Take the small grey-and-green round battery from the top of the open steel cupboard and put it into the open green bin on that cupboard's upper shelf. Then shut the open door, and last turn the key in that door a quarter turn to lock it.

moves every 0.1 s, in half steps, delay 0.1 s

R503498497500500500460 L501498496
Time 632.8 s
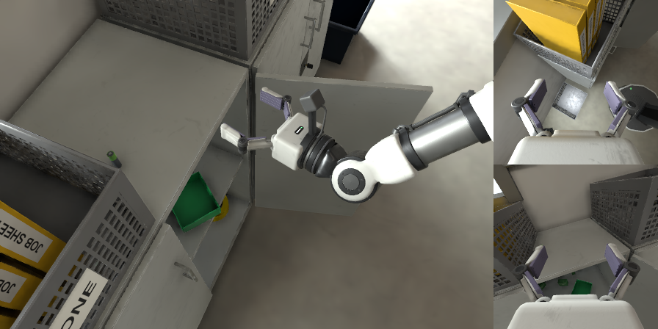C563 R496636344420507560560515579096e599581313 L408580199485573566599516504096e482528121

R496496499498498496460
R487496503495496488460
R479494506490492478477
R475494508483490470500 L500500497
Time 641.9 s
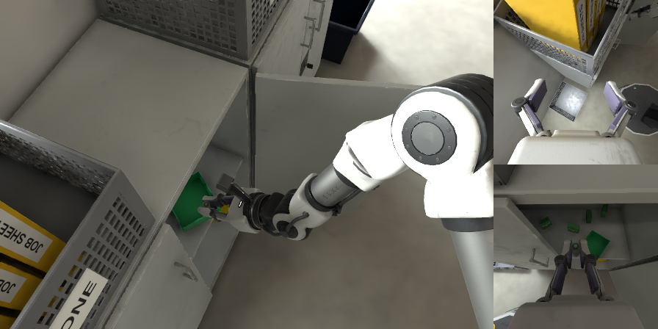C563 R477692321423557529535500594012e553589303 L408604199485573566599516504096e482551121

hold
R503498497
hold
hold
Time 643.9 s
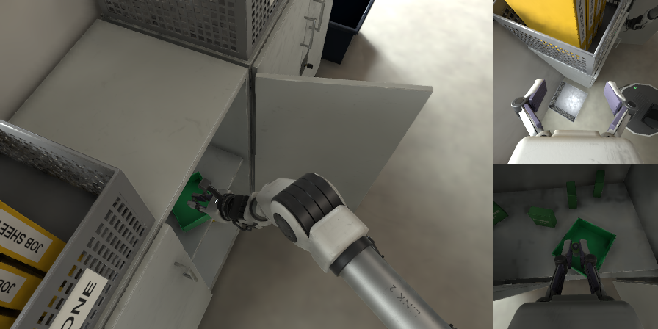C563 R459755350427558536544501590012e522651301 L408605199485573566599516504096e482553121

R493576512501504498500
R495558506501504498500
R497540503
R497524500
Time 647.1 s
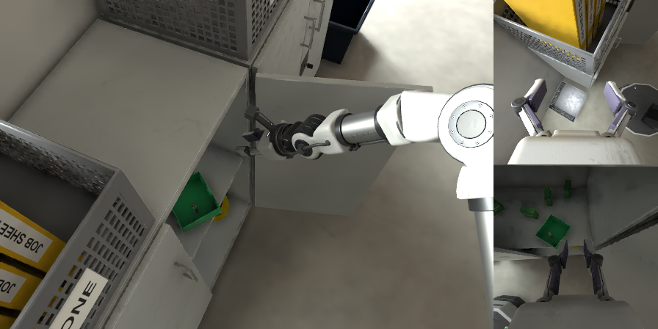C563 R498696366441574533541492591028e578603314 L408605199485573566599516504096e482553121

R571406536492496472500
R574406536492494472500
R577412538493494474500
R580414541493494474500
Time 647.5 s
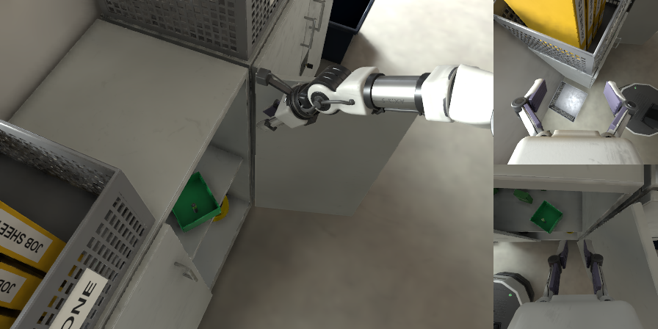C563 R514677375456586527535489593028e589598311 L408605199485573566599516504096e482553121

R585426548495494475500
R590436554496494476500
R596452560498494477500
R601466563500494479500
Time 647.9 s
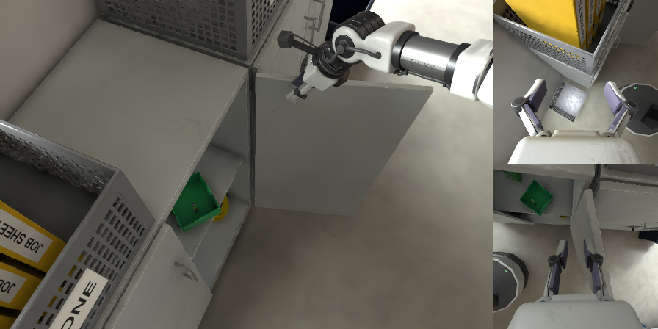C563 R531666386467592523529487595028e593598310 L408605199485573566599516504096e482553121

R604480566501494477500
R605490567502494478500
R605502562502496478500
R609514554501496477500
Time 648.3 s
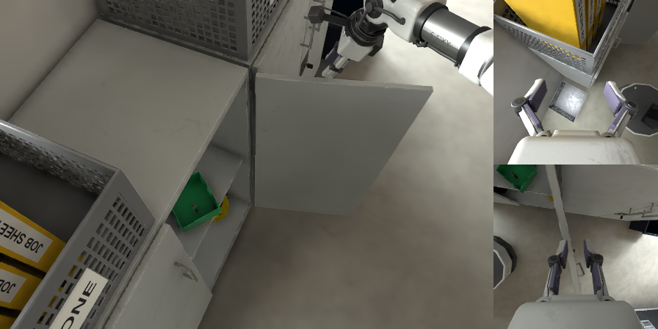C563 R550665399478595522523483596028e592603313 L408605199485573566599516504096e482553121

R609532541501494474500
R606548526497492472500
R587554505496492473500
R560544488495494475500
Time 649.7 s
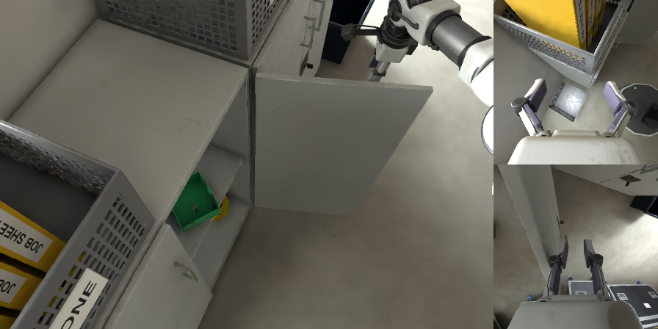C563 R571677401498598518513483598028e593612316 L408605199485573566599516504096e482553121

hold
R501504480497498495500
R499508460493496489500
R496510445490494487500
R493508434489494485500
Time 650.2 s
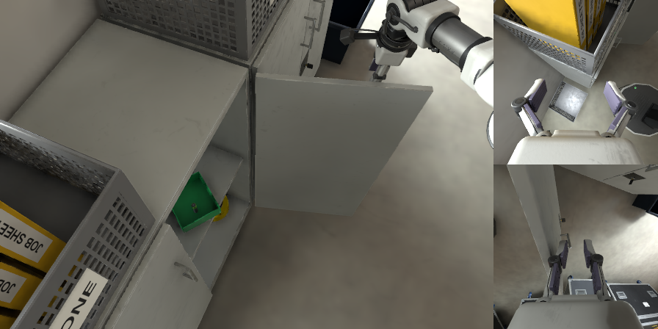C563 R571679396504599514510486598028e596610315 L408605199485573566599516504096e482553121

R484506422490494484500
R475502409490494484500
R467500397492492485500
R460498391492492488500
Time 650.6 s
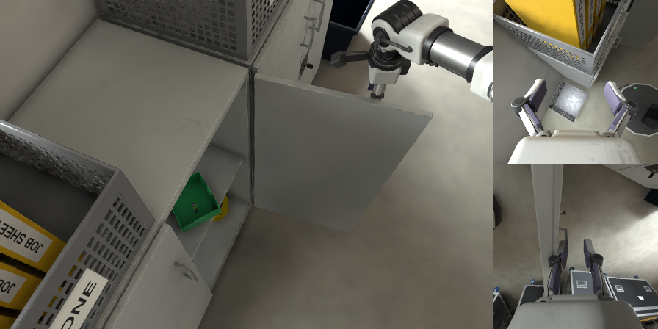C563 R567680380513599509504490599028e604607312 L408605199485573566599516504096e482553121

R450498388493492489500
R443496390497492495500
R435496396500492500500
R429498401502492507500
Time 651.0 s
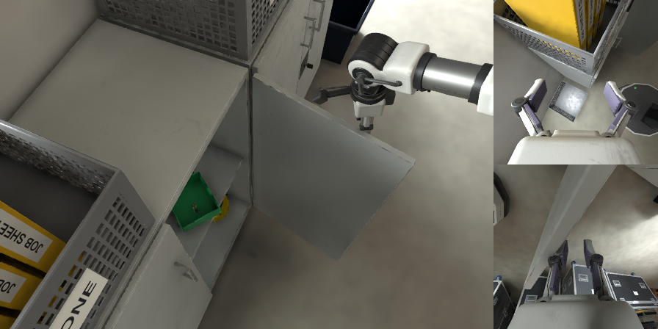C563 R558680362518598509498491600028e607602309 L408605199485573566599516504096e482553121

R419500406507490514500
R413500414509490520500
R406502419512490526500
R403504426514490530500
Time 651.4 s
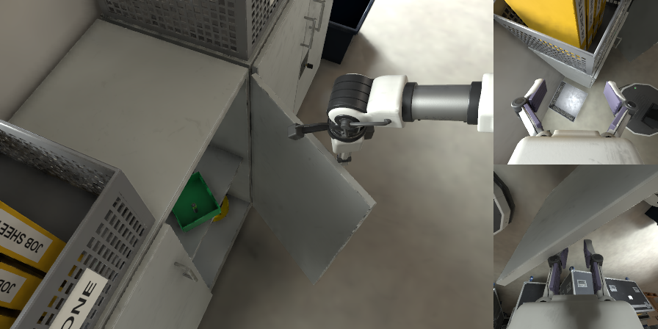C563 R542680344509598515493485599028e603594306 L408605199485573566599517504096e482553121

R398504435516490534500
R394504446516488537500
R398504457516486537500
R399504465518486538500
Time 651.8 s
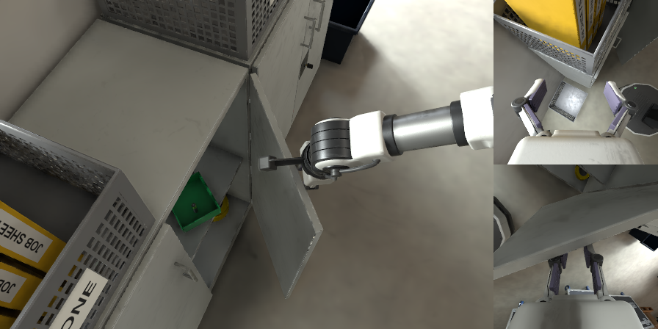C563 R523681333487596526490472596028e591584302 L408605199485573566599517504096e482553121

R403502476517484535500
R405502483517482535500
R414502491516482531500
R426502495514484527500
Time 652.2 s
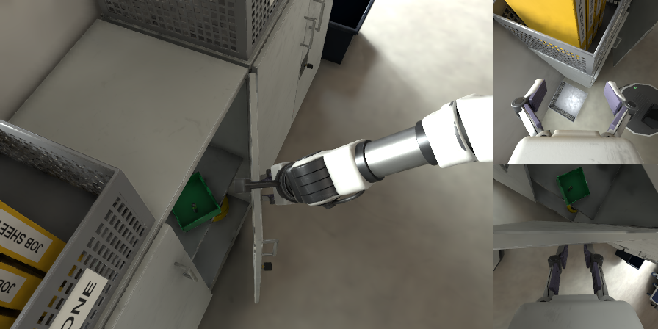C563 R504682328464587535488459590028e577579298 L408605199485573566599517504096e482553121

R439500501512486520500
R448500503510488516500
R456500505510490513500
R462502508508492512500
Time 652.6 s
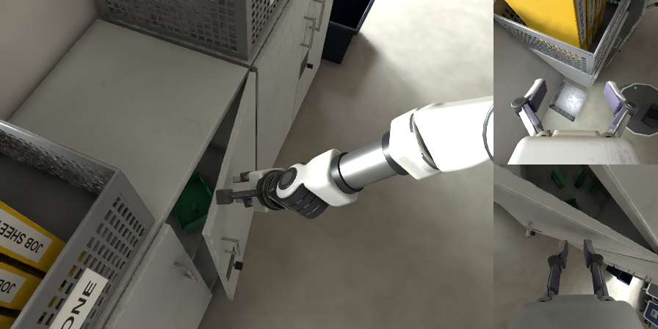C563 R492683328450578537486450585028e568579297 L408605199485573566599517504096e482553121

R468502510508494509500
R472500508508494509500
R475500505506494508500
R476500504506494508500
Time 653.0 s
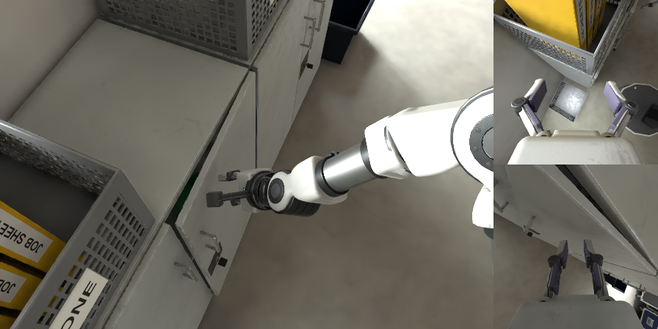C563 R486683330444574539485446583028e562580297 L408605199485573566599516504096e482553121

R480500502505496507500
R482500500503496505500
R484498500503496505500
R487498500
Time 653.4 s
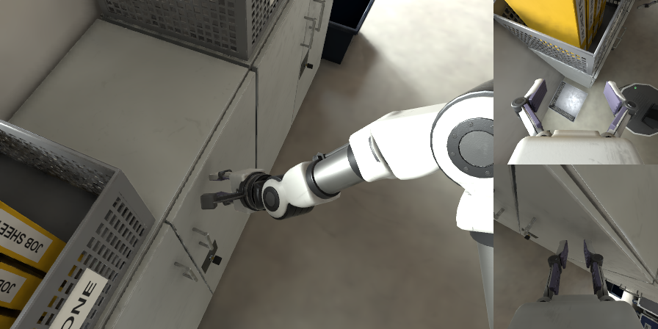C563 R482684330440570539485443580028e558581297 L408605199485573566599516504096e482553121

R494498498503498503500
R498498499502498501500
hold
hold
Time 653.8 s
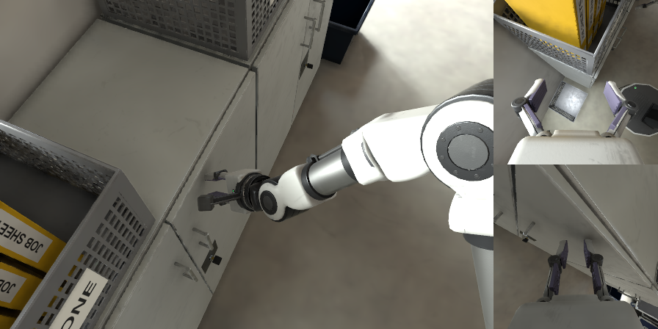C563 R481684330439569539485442580028e558582297 L408605199485573566599516504096e482553121

hold
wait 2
R502498501
hold
hold
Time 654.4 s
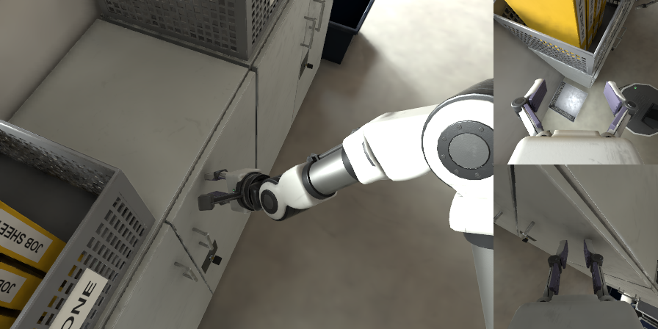C563 R481684331439569539485442580028e558582297 L408605199485573566599516504096e482553121

hold
R503510497503500500500
R505524497506498502500
R508542491509496505500
R509558486512494507500
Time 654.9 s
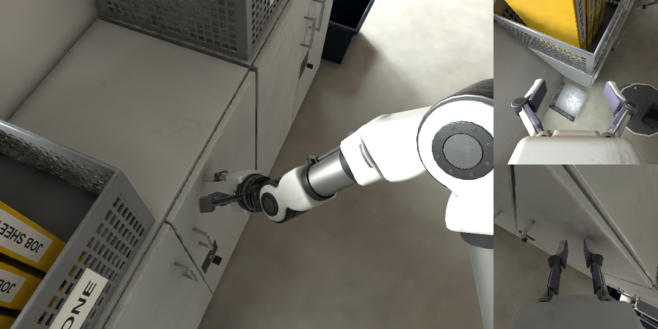C563 R481688330437567540485439578028e556585299 L408605199485573566599516504096e482553121

R508580481518492510500
R509600479523490514500
R511612478524488515500
R512616479526486516500
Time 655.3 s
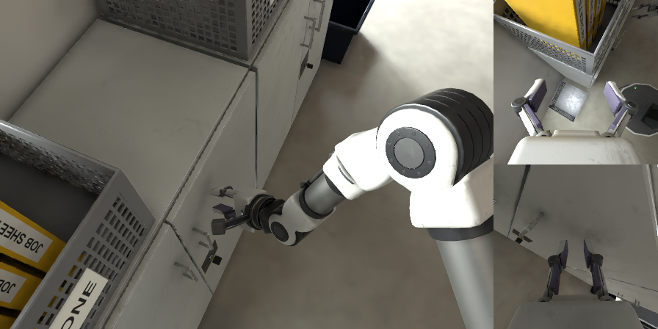C563 R482703327431558544485430569028e545601305 L408605199485573566599516504096e482553121

R512614479527484515500
R514616477527484515500
R512614479527484515500
R511616481528484516500
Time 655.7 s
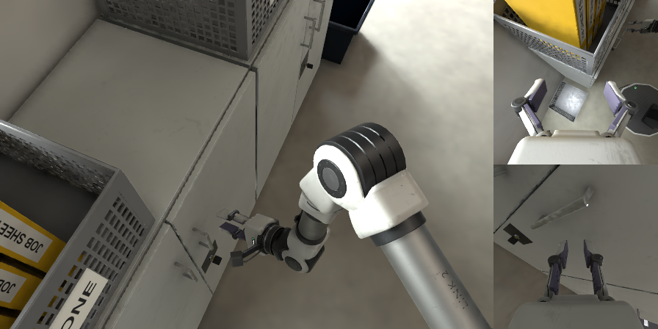C563 R485726323422543545486417555028e532629308 L408605199485573566599517504096e482553121

R509616479530486514500
R508616478531486513500
R505614478531488513500
R502616478532488511500
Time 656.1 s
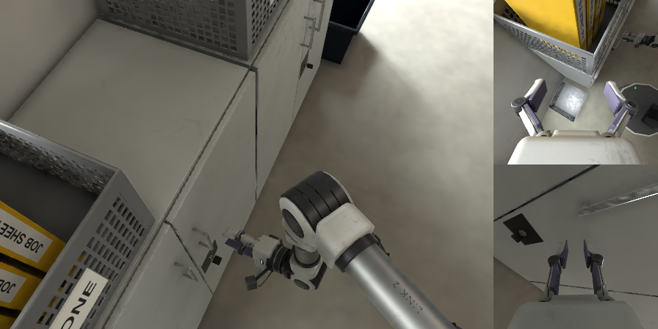C563 R486749320414526543490407536028e525661301 L408605199485573566599516504096e482553121

R500612479531490510500
R497610479532492508500
R495602478532496508500
R494592479528498507500
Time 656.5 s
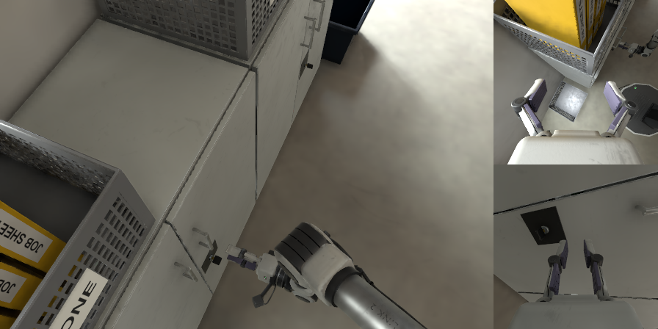C563 R486774315409509540496401513028e528691288 L408605199485573566599516504096e482553121

R490574484522498505500
R485558490519500503500
R472534503512502502500
R460516514507502501500
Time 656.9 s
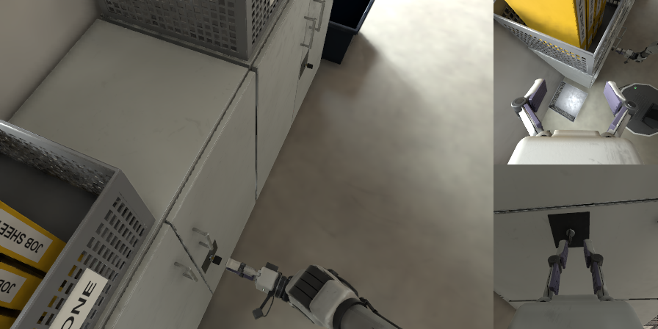C563 R483786312408500540500400501028e536709276 L408605199485573566599516504096e482553121

R455502522
R461496522
R472494518
R484496510
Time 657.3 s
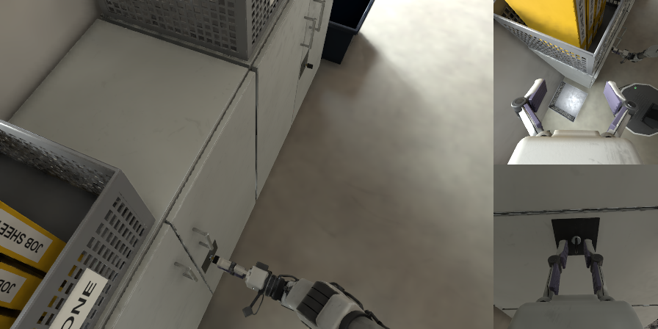C563 R476787315408499540501400499028e538712273 L408605199485573566599516504096e482553121

R493496505
R496496502498500499500
hold
hold
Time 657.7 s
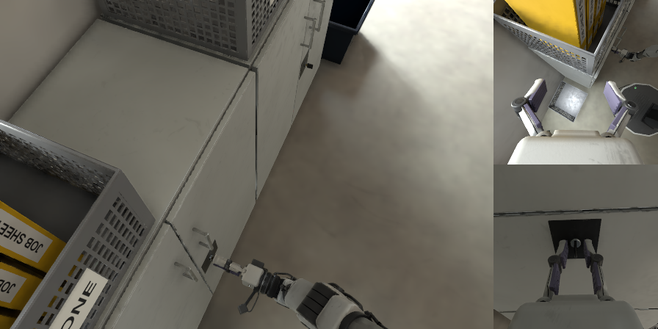C563 R474787316408500540500400500028e537712273 L408605199485573566599516504096e482553121

hold
R500498503500500500472
R499498507
hold
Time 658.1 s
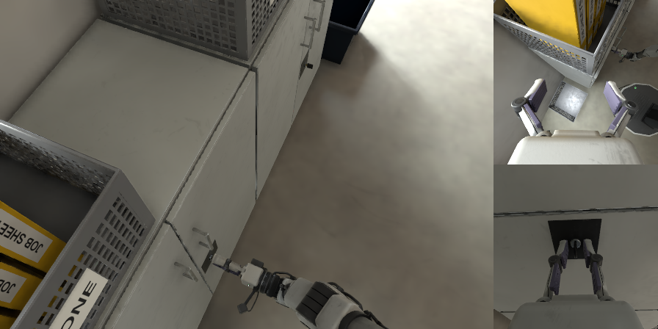C563 R474787317408500540500400500005e538712273 L408605199485573566599516504096e482553121

R500498503503500500500
R500498500512502495500
R500498500526502488500
R500498500545502480500
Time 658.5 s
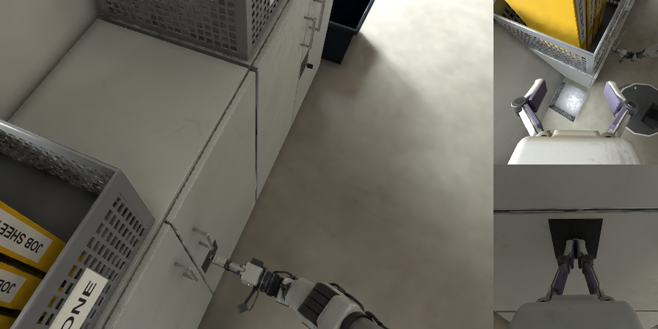C563 R474787317408500540496400493005e538713273 L408605199485573566599516504096e482553121

R500498500559500473500
R500498500571500468500
R500498500578500466500
R500498500580500463500
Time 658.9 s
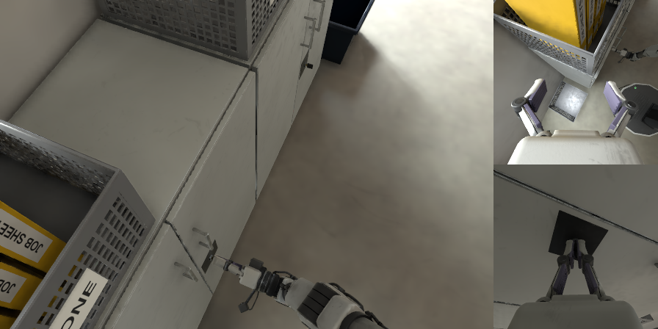C563 R474787317408500540479416451005e538713273 L408605199485573566599516504096e482553121

R500498500580500463500
R500498500579500464500
R500498500575500466500
R500498500570500470500
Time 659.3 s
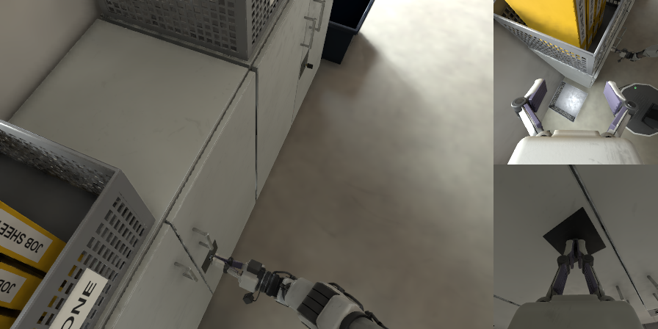C563 R474787317408500540463465414005e538713273 L408605199485573566599516504096e482553121

R500498500561500473500
R500498500548500480500
R500498500537500484500
R500498500525500489500
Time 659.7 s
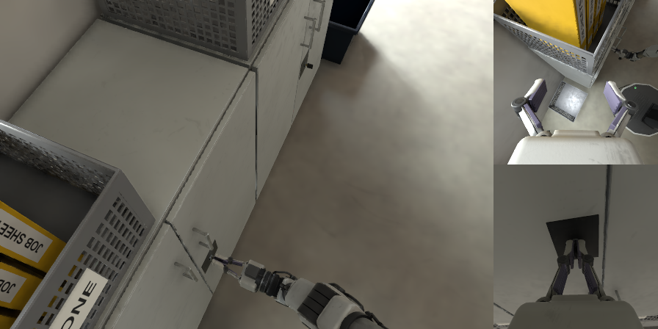C563 R474787317408500540460498408005e538713273 L408605199485573566599516504096e482553121

R500498500515500494500
R500498500507500498500
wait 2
R501498498500500500500
hold
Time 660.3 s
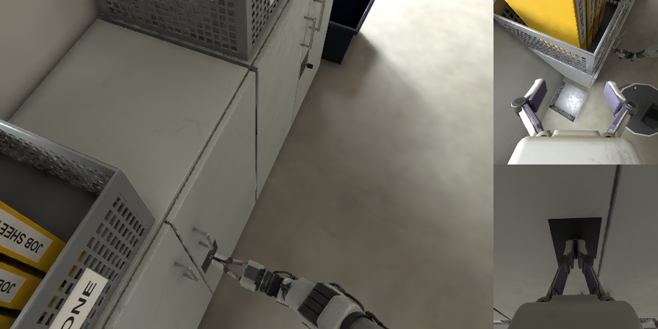C563 R474787317408500540460500408005e538713273 L408605199485573566599516504096e482553121

hold
hold
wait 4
R501498498500500500540
R501498498500500500540
